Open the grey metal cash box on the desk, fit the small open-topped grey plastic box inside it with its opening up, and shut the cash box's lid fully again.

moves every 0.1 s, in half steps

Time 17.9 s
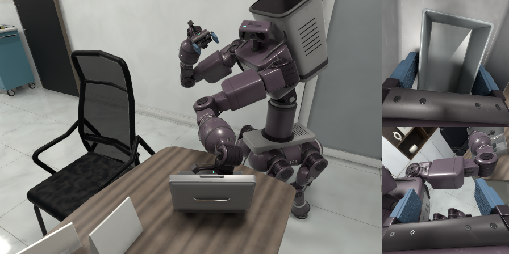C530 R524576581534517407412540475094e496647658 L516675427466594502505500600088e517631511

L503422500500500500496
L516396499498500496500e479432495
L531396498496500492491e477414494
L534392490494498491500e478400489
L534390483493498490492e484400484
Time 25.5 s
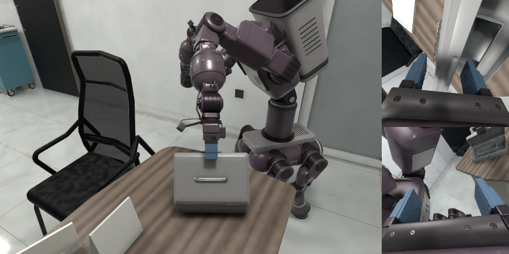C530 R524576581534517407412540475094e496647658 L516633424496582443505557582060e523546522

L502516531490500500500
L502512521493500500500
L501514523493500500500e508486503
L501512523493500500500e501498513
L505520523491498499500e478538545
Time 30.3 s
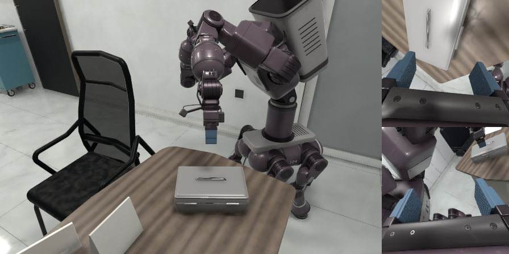C530 R524576581534517407412540475094e496647658 L517632449497593464506536593094e524547541

hold
hold
hold
hold
hold
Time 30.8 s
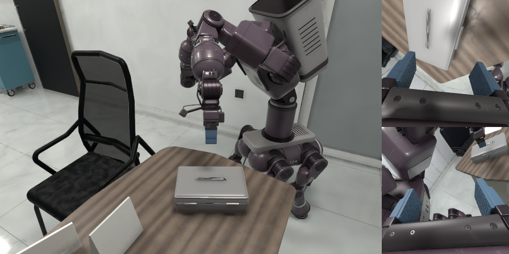C530 R524576581534517407412540475094e496647658 L517632449497593464506536593094e524547541

done
